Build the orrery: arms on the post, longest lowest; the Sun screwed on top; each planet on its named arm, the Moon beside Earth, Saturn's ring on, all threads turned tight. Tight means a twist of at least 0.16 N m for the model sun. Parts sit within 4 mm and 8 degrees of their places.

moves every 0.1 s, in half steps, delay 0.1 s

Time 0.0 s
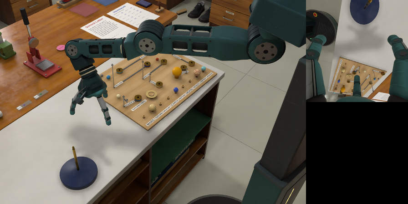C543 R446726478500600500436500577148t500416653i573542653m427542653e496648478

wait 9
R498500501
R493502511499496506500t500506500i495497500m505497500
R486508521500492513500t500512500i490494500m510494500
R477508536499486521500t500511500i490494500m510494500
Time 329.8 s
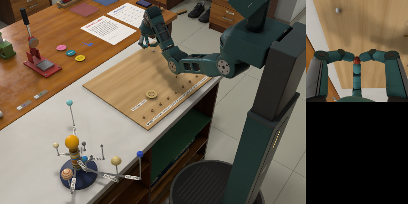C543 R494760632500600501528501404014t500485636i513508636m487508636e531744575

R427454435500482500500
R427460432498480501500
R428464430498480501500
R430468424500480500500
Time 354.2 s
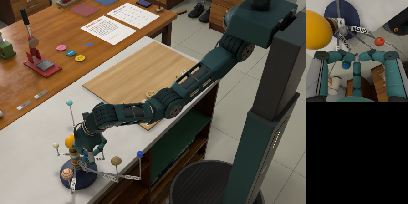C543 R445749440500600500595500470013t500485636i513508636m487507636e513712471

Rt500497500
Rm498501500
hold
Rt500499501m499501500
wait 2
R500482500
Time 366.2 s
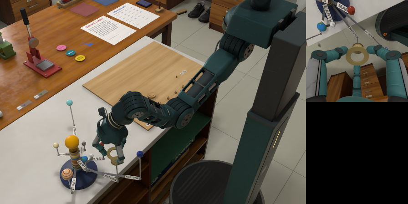C543 R467734433500600501600500496051t500467652i530517652m470517652e522719466

R503514501
R500518500
R500522500
R500522500
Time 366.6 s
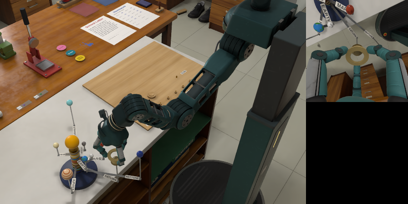C543 R467737433500600501600500496051t500467652i530517652m470517652e522721466

R500522500
R500520500
R500516500
R501514502
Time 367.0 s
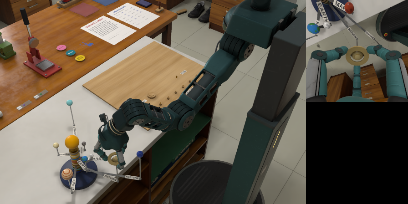C543 R467742433500600501600500495051t500467652i530517652m470517652e523724467

R501512502
R500510500
hold
hold
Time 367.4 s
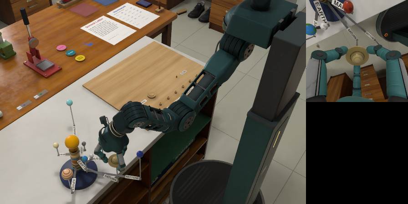C543 R467744433500600501600500496051t500467652i530517652m470517652e524725468

hold
Rt500505500i492496498m508496498
Rt500502499i497499499m503499499
Rt500500499i501500500m499500500
Rt500499499i501501500m499501500
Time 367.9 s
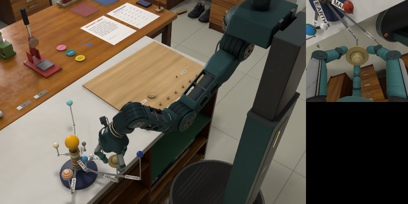C543 R467744433500600501600500496052t500466653i530517652m470517652e524725468

Rt500498500i502501500m498501500
Rt500498500i502501500m498501500
Rt500497500i503502500m497502500
Rt500497500i502501500
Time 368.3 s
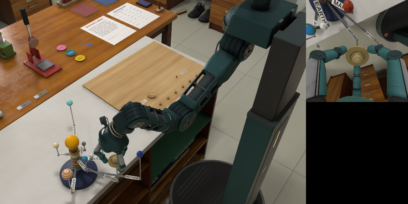C543 R467744433500600501600500495056t500464652i532518652m468518652e524725468

hold
Rt500498500
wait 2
R500484500t500497500i503502500m497502500
R500466500t500491500i508505500m492504500
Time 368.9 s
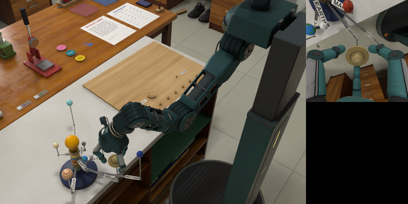C543 R467744433500600501600500495062t500460652i534520652m466520652e524725468

R500444500
R501432502
R501430502t500498501
R500438500
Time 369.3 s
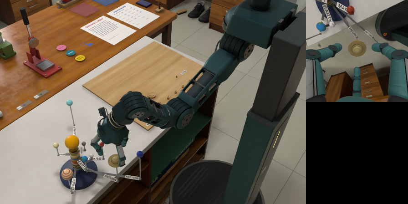C543 R467732433500600500600500495079t500452652i541524652m459524652e522719466

R500450500
R500458500
R500470500
R500478500
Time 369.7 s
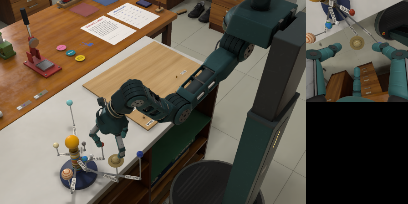C543 R467721433500600500600500495080t500451653i542524652m458524652e519711463

hold
R500496500
hold
hold
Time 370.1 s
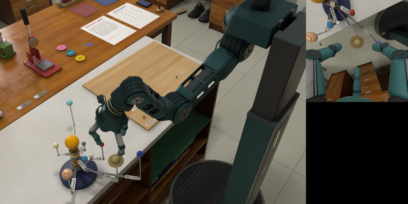C543 R467719433500600501600500496080t500451653i542524652m458524652e519709463

hold
hold
hold
hold
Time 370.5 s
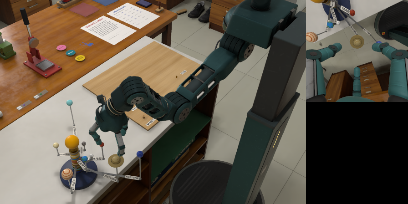C543 R467719433500600501600500495080t500451653i542524652m458524652e519709463

hold
hold
hold
hold
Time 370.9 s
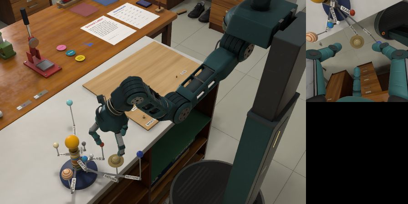C543 R467719433500600501600500495080t500451653i542524652m458524652e519709463

done
